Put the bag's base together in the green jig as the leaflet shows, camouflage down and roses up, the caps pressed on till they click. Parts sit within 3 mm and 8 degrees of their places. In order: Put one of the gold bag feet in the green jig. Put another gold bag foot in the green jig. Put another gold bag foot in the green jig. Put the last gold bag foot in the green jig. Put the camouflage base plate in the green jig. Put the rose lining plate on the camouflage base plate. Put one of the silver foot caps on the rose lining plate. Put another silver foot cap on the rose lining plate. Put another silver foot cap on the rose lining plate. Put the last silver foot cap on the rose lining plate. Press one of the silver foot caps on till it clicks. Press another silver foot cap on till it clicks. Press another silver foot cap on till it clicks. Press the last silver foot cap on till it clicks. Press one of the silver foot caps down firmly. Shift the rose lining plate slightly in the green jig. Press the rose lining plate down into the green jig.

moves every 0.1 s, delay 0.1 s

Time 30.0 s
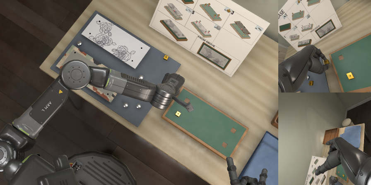C575 R579746267517515597588543478072t515488623i516605624m506544575r490540566l479539560e560773165 L548859348503600494451497413005t515467624i516439625m507455563r490457555l478458551e458787341

hold
hold
hold
L499499500500501500500
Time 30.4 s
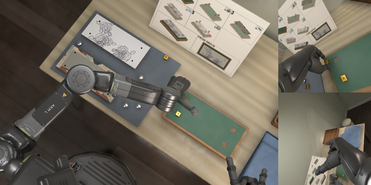C575 R579745267517515597588543478072t515488623i516605624m506544575r490540566l479539560e560773165 L551860346503600495448497414005t515467624i516439625m507455563r490457555l478458551e460790339

hold
L503501498
L509504495e509513491
L514506491501501500500e512520487
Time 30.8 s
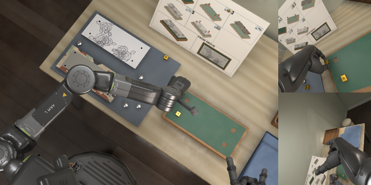C575 R579745267517515597588543478072t515488623i516605624m506544575r490540566l479539560e560773165 L552860346503600495447497415005t515467624i516439625m507455563r490457555l478458551e460790339

L516506490e513520485
L512505492501501500500e511517487
L505506496500501500500e505513492
L500505500e501510497
